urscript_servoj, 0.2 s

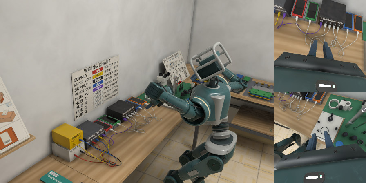R joints 115 119 -82 130 -64 82 -20, 292 -390 259, 54 40 -74, 59 -81 -1, 26. L joints 136 43 -124 144 -114 70 104, 397 153 201, 67 0 -74, -1 -100 -1, 21. Torso joints 295. Base. Camera -372 1606 1087, 46 -78 -43, -85 -53 4
servoj([2.0130, 2.0834, -1.4265, 2.2670, -1.1088, 1.4316, -0.3459]) # right
rq_move(195) # right
servoj([2.3761, 0.7435, -2.1645, 2.5138, -1.9949, 1.2137, 1.8175]) # left
rq_move(207) # left
set_torso([0.295])
set_base([0.000, 0.000, 0.0000])

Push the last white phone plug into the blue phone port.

servoj([2.0129, 2.0843, -1.4260, 2.2691, -1.1101, 1.4315, -0.3449]) # right
servoj([2.3817, 0.7495, -2.1662, 2.5137, -1.9853, 1.2175, 1.8069]) # left
set_base([0.000, 0.000, -0.0001])
